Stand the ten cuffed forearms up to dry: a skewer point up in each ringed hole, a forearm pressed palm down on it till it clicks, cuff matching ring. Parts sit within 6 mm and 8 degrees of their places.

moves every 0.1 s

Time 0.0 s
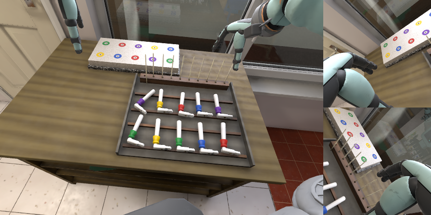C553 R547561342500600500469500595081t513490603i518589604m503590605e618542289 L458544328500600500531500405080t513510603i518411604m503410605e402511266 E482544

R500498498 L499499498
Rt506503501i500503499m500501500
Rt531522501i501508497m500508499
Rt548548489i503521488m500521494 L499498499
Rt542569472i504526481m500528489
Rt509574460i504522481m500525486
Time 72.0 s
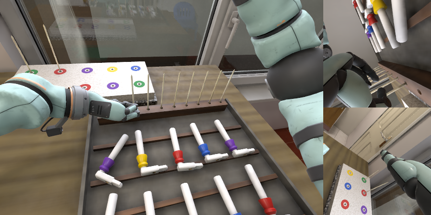C545 R477519331476597505405476518025t546587563i522621581m503629586e559529302 L484571322532548582407500536007t515474590i515446592m505463562e392561253 E486523

L500499500
hold
hold
hold
L498501508
L496503517
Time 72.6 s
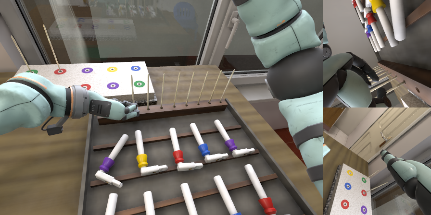C545 R477519331476597505405476518025t546587563i522621581m503629586e559529302 L484572324532548582407500536007t515474590i515446592m505463562e393561254 E486523

L498503517
L502502512
L503500506
L505498500
L509498496
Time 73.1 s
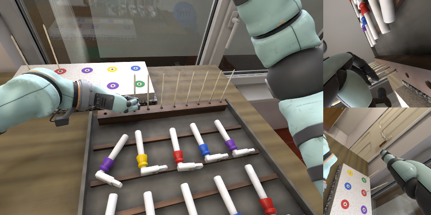C545 R477519331476597505405476518025t546587563i522621581m503629586e559529302 L484573330532548582407500536007t515474590i515446592m505463562e396563256 E486523

L513498494
L511498498
L506498502
L502499502
hold
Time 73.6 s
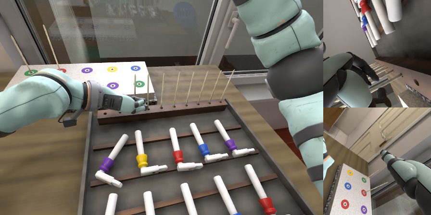C545 R477519331476597505405476518025t546587563i522621581m503629586e559529302 L488573330532548582407500536007t515474590i515446592m505463562e398563258 E486523

hold
hold
Lt499496500i500505500
hold
Li501505500
Lt500497500i500505500
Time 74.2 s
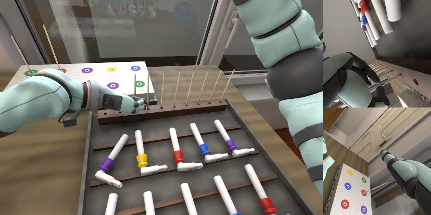C545 R477519331476597505405476518025t546587563i522621581m503629586e559529302 L488573330532548582407500536001t514471591i515451592m505463562e398563258 E486523

Li501505500
Lt501497500i501505500
Lt500497500
Lt500496500i500501500
Lt500499498i500502498
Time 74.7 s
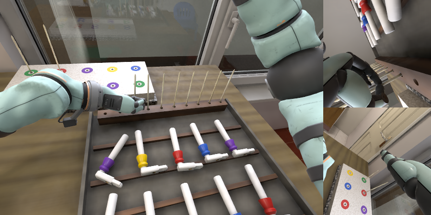C545 R477519331476597505405476518025t546587563i522621581m503629586e559529302 L488573330532548582407500536000t514468591i516456593m505463562e398563258 E486523

Lt501498498i501504497m500500497
L500495498
L500489496t500497499i500504498
L500484496i500504498m500500497
L500481497t500498499i500503499
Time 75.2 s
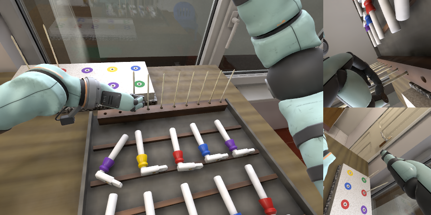C545 R477519331476597505405476518025t546587563i522621581m503629586e559529302 L488570329531548582407500536000t514468590i516456592m505463559e397561258 E486523

L500478498m500500497
L500475498m500500499
L496471503500497500500
L488465511500492500500
L479467519501489500500
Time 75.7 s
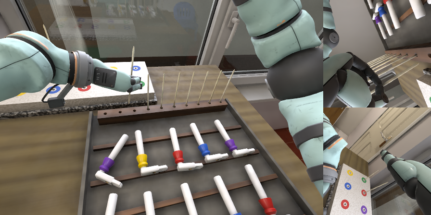C545 R477519331476597505405476518025t546587563i522621581m503629586e559529302 L485555331527548583405500531000t515468590i516457592m505463557e397551260 E486523

L471475525501489500500e498484499
L467483529500489500500
L465489531500488500500
L465492532501488500500
L465494532501488500500
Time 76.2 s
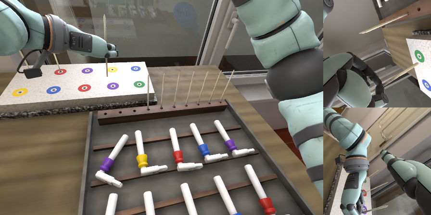C545 R477519331476597505405476518025t546587563i522621581m503629586e559529302 L466547348509548587400500510000t515468590i516457592m505463557e396546259 E486523

L465496532500488500500
L465498532500488500500t500497498
L465501532501488500500i501504498m500500499
L465506532501488500500t501496498m500500498
L470512528501489501500
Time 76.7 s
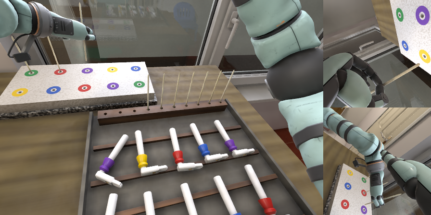C545 R477519331477597505405476518025t546587563i522621581m503629586e559529302 L446548367490548587401501488000t515469590i516457592m505463556e401546262 E486523

L477519521501490501500
L486522513500492500500
L494522505500495500500e503508502
L500516500
L501506498t500497499i500502498
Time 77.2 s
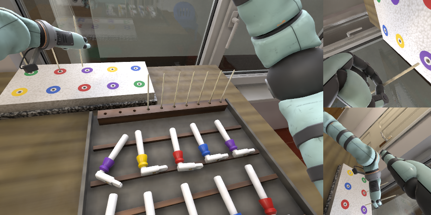C545 R477519331476597505405476518025t546587563i522621581m503629586e559529301 L438558373480548585403501476000t515469590i517457592m505463555e402549263 E486523

Lm500500501
Lm500500502
hold
hold
L502503499507499501500
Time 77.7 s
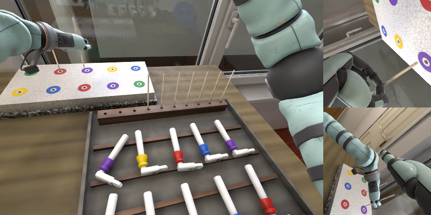C545 R477519331476597505405476518025t546587563i522621581m503629586e559529301 L438559374479547586403501476000t515468590i516456592m505463557e402549263 E486523

L503507498513499503500
L502507498513500503500
L502504498512501502500
L502504498
L502504498502500500500
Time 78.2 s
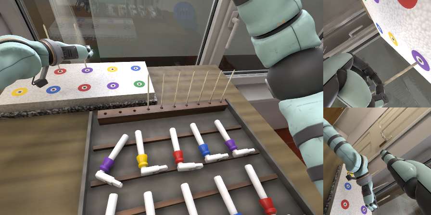C545 R477519331476597505405476518025t546587563i522621581m503629586e559529302 L439563374478529593403502476000t515468590i516456592m505463557e399556261 E486523

L502504498
L501504498
L500504498
L501503498
hold
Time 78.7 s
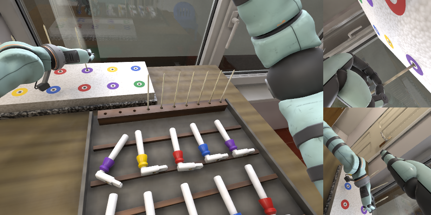C545 R477519331476597505405476518025t546587563i522621581m503629586e559529302 L439565374478529593403502476000t514468590i516456592m505463557e400558260 E486523

L501500498
hold
hold
hold
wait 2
L502498497
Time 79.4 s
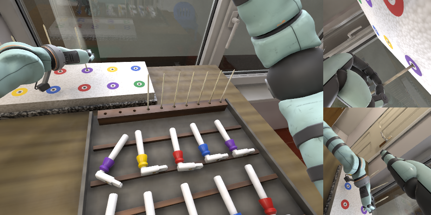C545 R477519331476597505405476518025t546587563i522621581m503629586e559529302 L439566374478529593403502476000t514468590i516456592m505463557e400558260 E486523

hold
hold
hold
Lt500499499i500501499
L501498497t499500500i500501500
Lt500501500i500499500
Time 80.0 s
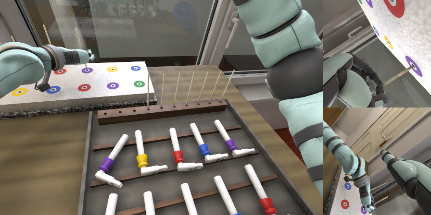C545 R477519331476597505405476518025t546587563i522621581m503629586e559529301 L439566373478529593403502476000t514468590i516456592m505463557e399559260 E486523

Lt500502500i500498500
Lt500503500i500497500
Lt500507500i499492500m500500502
Lt501505500i499492500m500500504
Lm500500504
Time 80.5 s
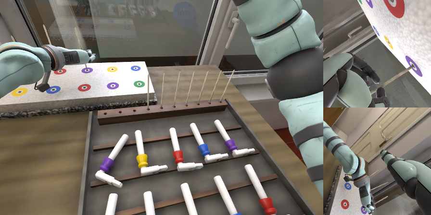C545 R477519331476597505405476518025t546587563i522621581m503629586e559529302 L439566373478529593403502476005t514474590i516449592m505463559e399559260 E486523

Lm500500503
Lm500500502
hold
Lm500500501
L503498491
L506498478
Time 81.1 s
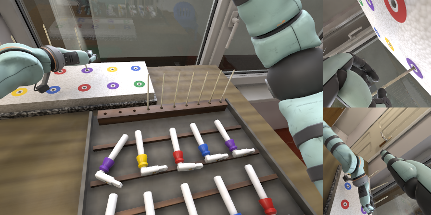C545 R477519331476597505405476518025t546587563i522621581m503629586e559529301 L440566371478529593403502476007t515475590i515446592m505463562e398559259 E486523

L511499466500503501500t500499500
L517500458498508501500
L523501455496512500500
L529502456495514500500
L533503458495514501500
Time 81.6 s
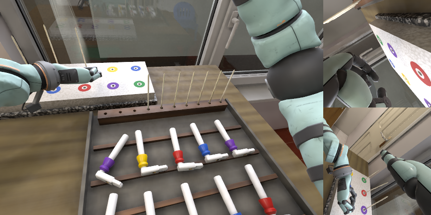C545 R477519331476597505405476518025t546587563i522621581m503629586e559529302 L452567349494534594400500494007t515474590i515446592m505463562e389560250 E486523

L535504460495514501500
L537504461494514501500
L539503462495514501500
L542503467495514501500
L545503473495513501500
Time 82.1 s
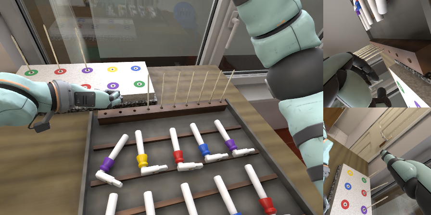C545 R477519331477597505405476518025t546587563i522621581m503629586e559529302 L471569331514541590401498516007t515474590i515446592m505463562e387558249 E486523

L546502481496512500500
L544501491496511500500
L538501495497509501500
L528500493498506500500
L517499492498504500500
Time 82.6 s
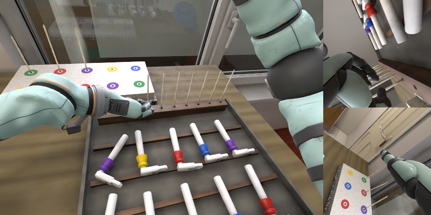C545 R477519331476597505405476518025t546587563i522621581m503629586e559529301 L493571324530547583406499534007t515474590i515446592m505463562e397558259 E486523

L507499495
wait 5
L500498499
hold
hold
L498500509
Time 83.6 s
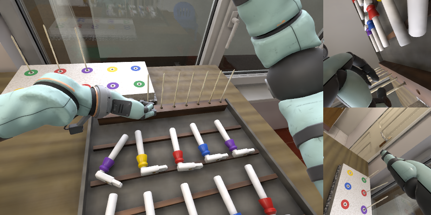C545 R477519331476597505405476518025t546587563i522621581m503629586e559529302 L494571324531548582406500535007t515474590i515446592m505463562e398558260 E486523

L496502518
L498503517
L501502512
L503500506
L505499500
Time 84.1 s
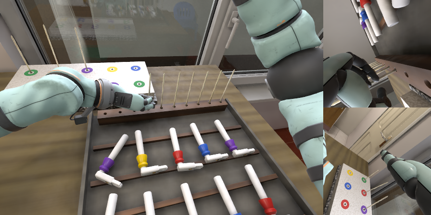C545 R477519331476597505405476518025t546587563i522621581m503629586e559529301 L494573332531548582407500536007t515474590i515446592m505463562e402559262 E486523

L509498495
L513498494
L511499498
L505499502
L501498502
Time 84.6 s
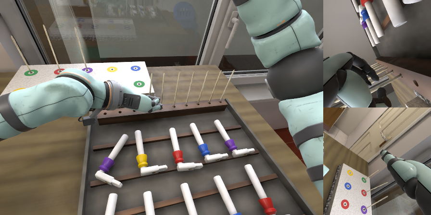C545 R477519331476597505405476518025t546587563i522621581m503629586e559529302 L498573332531548582406500535007t515474590i515446592m505463562e404559264 E486523

hold
hold
Lt500498500i500503500
Lt500496500i500505500
Li500505500
Li500505500
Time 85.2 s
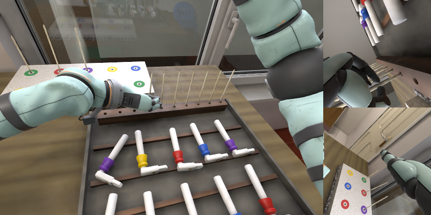C545 R477519331476597505405476518025t546587563i522621581m503629586e559529302 L498573332531548582406500535003t515472591i515450592m505463562e404559264 E486523

Lt500498500i501505500
Lt500498500i501505500
Lt500497500i501505499
Lt499496500
Lt500499499i500501499
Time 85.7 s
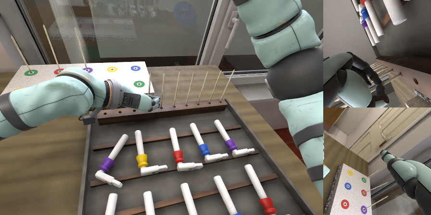C545 R477519331476597505405476518025t546587563i522621581m503629586e559529302 L498573332531548582406500535000t515469591i516456592m505463562e404559264 E486523

Lt500497498i500503498m500500498
L501498498m500500497
L500493497i501504498
L499487496m500500497
L499482496
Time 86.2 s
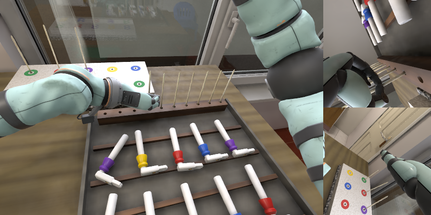C545 R477519331476597505405476518025t546587563i522621581m503629586e559529302 L498571331531548582406500535000t515468590i516457592m505463559e404557264 E486523

L500479497t500496498m500500497
L501476498i500504498
L498475500
L487477506500495499500t501497498i500503498m500500498
R501500500 L474481514500490499500t501498499i501502499m500500499
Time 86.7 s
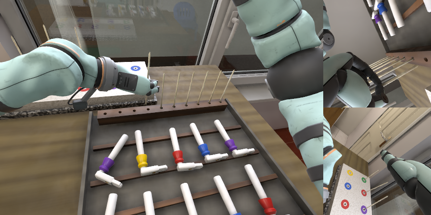C545 R477519331476597505405476518025t546587563i522621581m503629586e559529302 L495559333528548583405500532000t514468590i516456592m505463556e403550264 E486523

R509506507500502501500 L467491523501488500500
R518514515501504503500 L465502531501488500500m500500501
R527522523501505504500 L468504536500487500500
R532526527501506504500 L471499539500487500500
R534527528501506504500 L474493540500487500500i500503499m500500501
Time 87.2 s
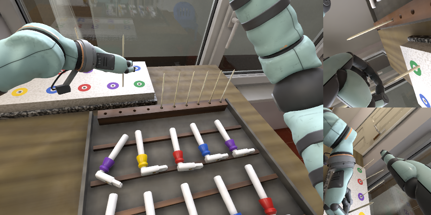C545 R488528341472596508408471525025t546587563i522621581m503629586e570538302 L476558351509548587400501510000t515469590i517456592m505463556e402549263 E486523

R534528528501506505500 L475489541500486500500t501497498i500503498
R532526527502507504500 L476488542501485500500i500504498m500500499
R528523524502506503500 L478488541501486500500t500496498e526489514
R522518518501504503500 L481493537501487500500
R516513513500503502500 L484500530501488501500t501495498m500499499
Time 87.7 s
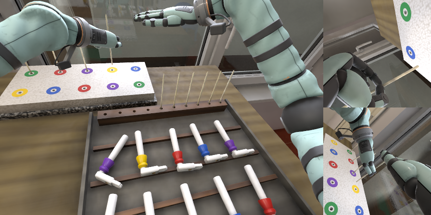C545 R503543356465593513413463534025t546587563i522621581m503629586e581551300 L463554374487548587401501485000t515469590i516457592m505463555e412545270 E486523

R508506507500502501500 L491511517500492501500
R502500501 L497515506500496500500
L499510500501498500500t501496498
Lt501497499i501503498
L501499497m500501501
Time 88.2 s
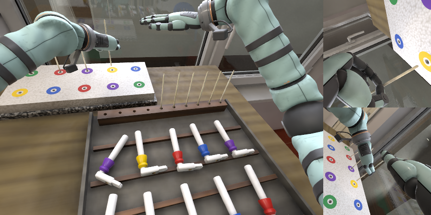C545 R506545358465593514414462535025t546587563i522621581m503629586e582553299 L460559379480548586403500477000t515469590i516457592m505462555e416546271 E486523

Lm500501502
hold
hold
R498498499 L500498497
L499498496
